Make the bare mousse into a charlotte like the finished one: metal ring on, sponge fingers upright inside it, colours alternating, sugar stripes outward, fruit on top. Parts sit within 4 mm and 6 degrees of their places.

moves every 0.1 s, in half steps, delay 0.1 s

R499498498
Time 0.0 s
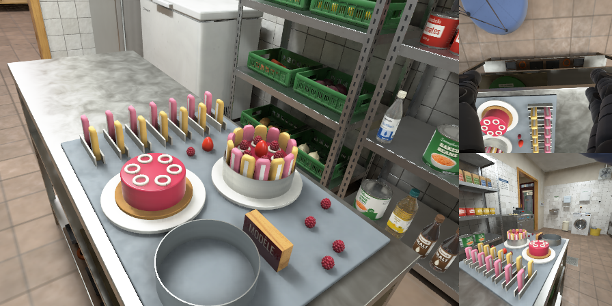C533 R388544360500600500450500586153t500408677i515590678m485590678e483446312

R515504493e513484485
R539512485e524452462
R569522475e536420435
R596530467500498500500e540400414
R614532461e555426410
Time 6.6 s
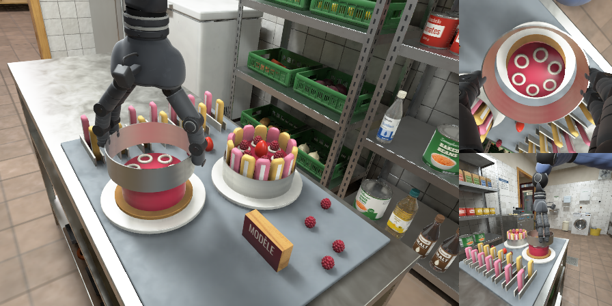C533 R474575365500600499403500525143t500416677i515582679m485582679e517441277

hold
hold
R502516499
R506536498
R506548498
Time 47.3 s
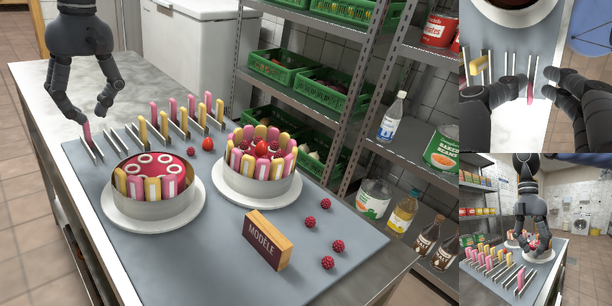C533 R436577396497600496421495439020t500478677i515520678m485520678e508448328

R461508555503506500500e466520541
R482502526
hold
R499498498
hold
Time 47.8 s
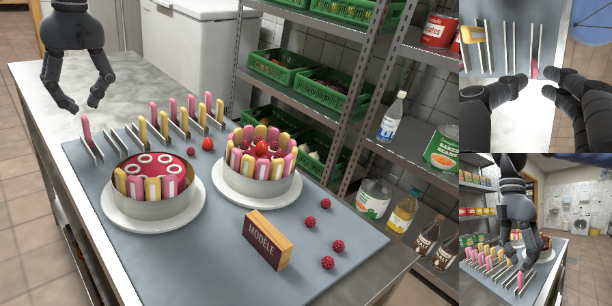C533 R431578403497600497420496441020t500478677i515520678m485520678e503450334

hold
hold
R500520500500498500500
R500542500
R500544500500498500500
R497532500
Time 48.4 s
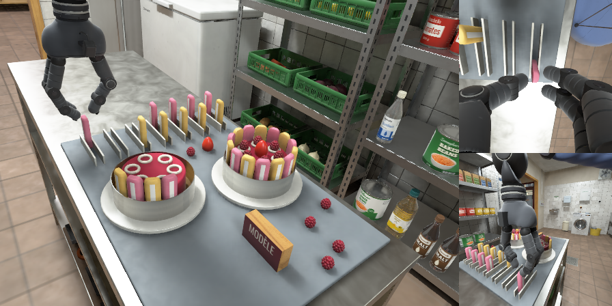C533 R431585403496600497420495440020t500478677i515520678m485520678e503456335

R497514500
hold
R497498500
Rt500505500i500496500m500494500
hold
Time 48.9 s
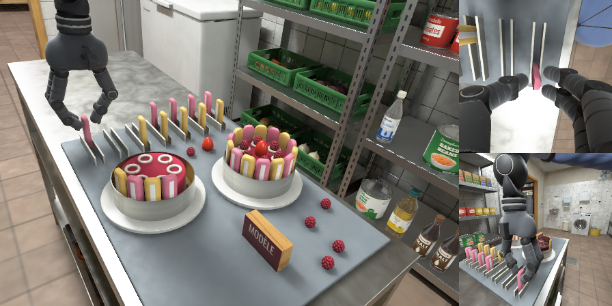C533 R431588403496600497421496439020t500478677i515520678m485520678e503457336

Rt500505500i500495500m500494500
Rt500505500i500495500m500494500
Rt500505500i500495500m500494500
Rt500505500i500495500m500499499
Rt500500499i500499500
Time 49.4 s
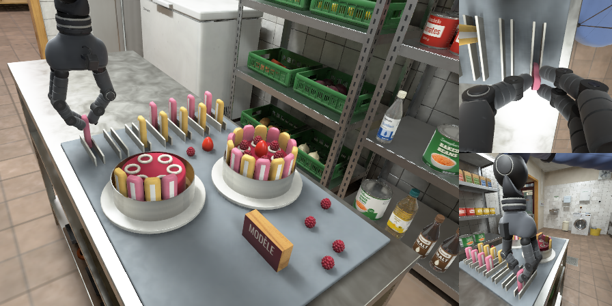C533 R431588403496600497421496439006t500485677i515514678m485512679e503457336

Rt500504498i500498499m500495498
Rt500506497i500496498m500492498
hold
Rm500494498
hold
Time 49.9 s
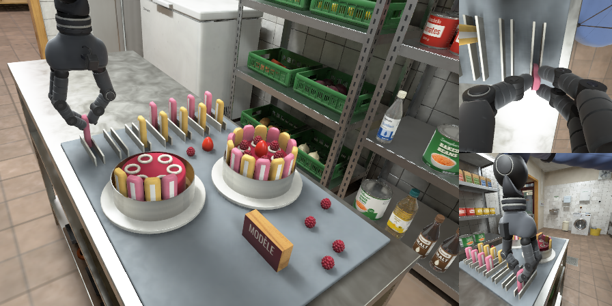C533 R431588403496600497421495439004t500486677i515513678m485512678e503457336

Rt500507498
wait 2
R497472500t500507497i500496498m500494498
R501444494
R517430472500504500500e519452463
R535430443499510498500i500495498m500493497
R551444421499514498500t500507497m500492497
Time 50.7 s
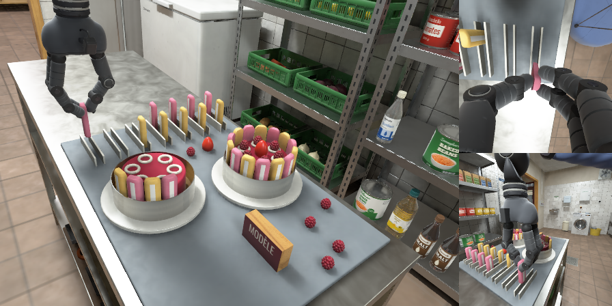C533 R434576399497600498419496441004t500486677i515513678m485512679e508447327

R560460407500516500500t500508497
R563466402500516500500e566476399
R565468400499516498500
R562468403499516498500
R557470409499516498500
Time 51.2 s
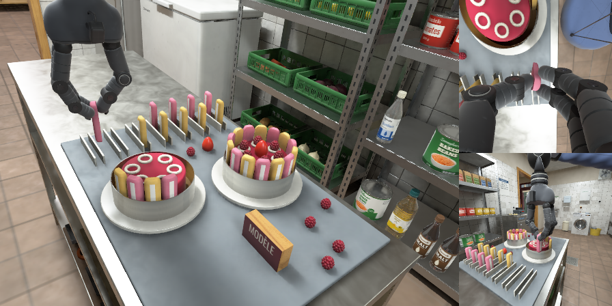C533 R451565373497600500411497454004t500486677i515513678m485512679e526441298

R543480427497510500500e533490422
R528488451497506500500e522492446
R513494478
R502498493497500500500
hold
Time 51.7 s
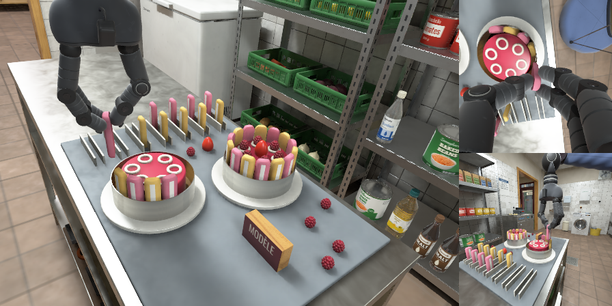C533 R460561358497600500408497461004t500486677i515513678m485512679e532439285

hold
R497510500499490498500
R497526500498482497500
R498538501498480497500
R498544501498482497500
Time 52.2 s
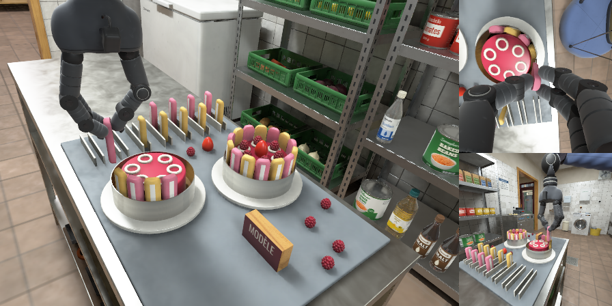C533 R460566358498600498412498452004t500486677i515513678m485512679e531441289

R497552500e504536522
R496558501e506538518
R496550501
R496538498
R497524500
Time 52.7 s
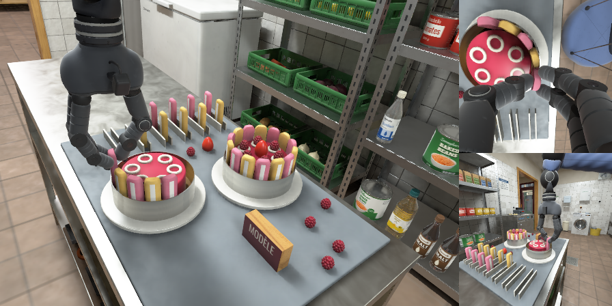C533 R460580358500600497415498447004t500486677i515513678m485512679e532450295

R497516500
R497506500
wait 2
R497500500t500506498i500496499m500494498
Rt500502499i500499499m500498499
Rt500499500i500501500m500501500
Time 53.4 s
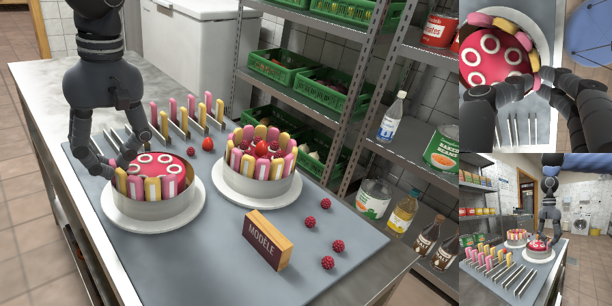C533 R460583358500600497415498447004t500486677i515513678m485512679e532452296

Rt500498500i500502500m500502500
Rt500497500i500503500m500503500
Rt500496500i500504500m500504500
Rt500496500i500504500m500505500
Ri500502501
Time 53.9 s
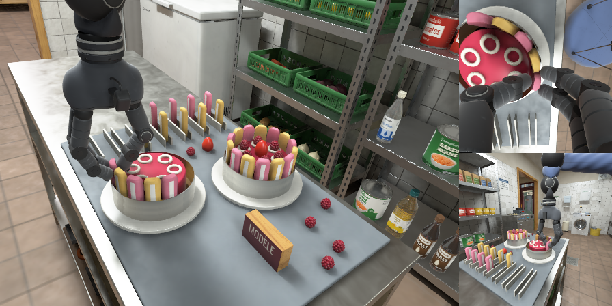C533 R460584358500600497415498447012t500482677i515517678m485516679e532452296

hold
hold
R497494500
R497474500
R498452504
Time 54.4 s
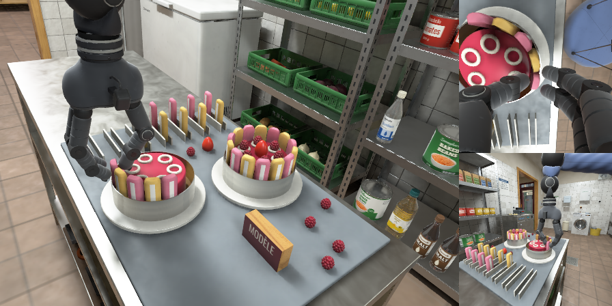C533 R460581358500600497415498447016t500480677i515518679m485519679e532451295

R497444530500498500500e490466497
R496450558501496502500t500498500i500502500m500502500e479468516
R497478588500496503500
R496506606500496503500
R499516614501494502500
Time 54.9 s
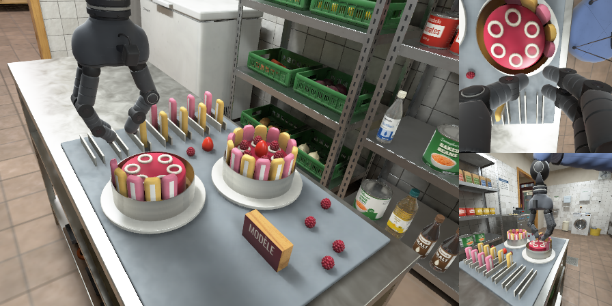C533 R460573376498600497417496445020t500478677i515520679m485521679e526446303

R499516611501494502500
R497516608501496502500e459518569
R496516601503496500500
R497510578
R497506552
